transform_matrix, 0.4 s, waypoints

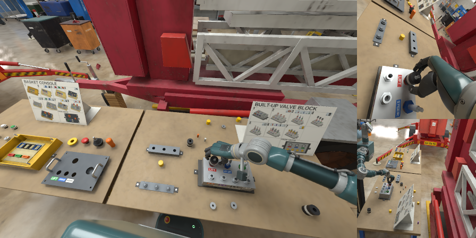R 390 -116 123, 1 1 -100, 37 93 1, 43, tips 15 17 124, 24 75 126, 7 75 125, -10 40 59, -22 41 54. Base. Camera 129 10 698, 64 13 -76, 19 -98 0
matrix: -0.930 0.367 0.011 0.390 0.367 0.930 0.008 -0.116 -0.007 0.012 -1.000 0.123; gripper: 0.043; thumb: 0.015 0.017 0.124; index: 0.024 0.075 0.126; middle: 0.007 0.075 0.125; ring: -0.010 0.040 0.059; little: -0.022 0.041 0.054
base: 0.000 0.000 0.000

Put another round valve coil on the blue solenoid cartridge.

matrix: -0.927 0.376 0.010 0.397 0.376 0.927 0.010 -0.109 -0.005 0.013 -1.000 0.162; gripper: 0.045; thumb: 0.015 0.016 0.124; index: 0.024 0.077 0.126; middle: 0.007 0.076 0.125; ring: -0.010 0.040 0.063; little: -0.021 0.039 0.059
